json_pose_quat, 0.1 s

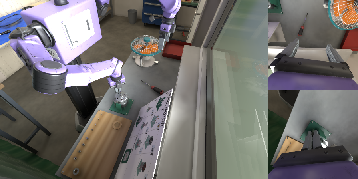R 376 -62 80, 0 0 -100, 60 80 0, 8. L 536 237 311, 0 0 -100, 0 100 0, 94. Base. Camera 721 -513 755, -29 58 -76, 89 46 1
{"right": {"position": [0.376, -0.062, 0.080], "rotation": [0.001, 0.316, 0.949, 0.000], "gripper": 0.008}, "left": {"position": [0.536, 0.237, 0.311], "rotation": [0.001, 0.000, 1.000, 0.000], "gripper": 0.094}, "base": [0.000, 0.000, 0.000]}

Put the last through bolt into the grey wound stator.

{"right": {"position": [0.376, -0.062, 0.079], "gripper": 0.018}, "left": {"position": [0.537, 0.236, 0.311]}}
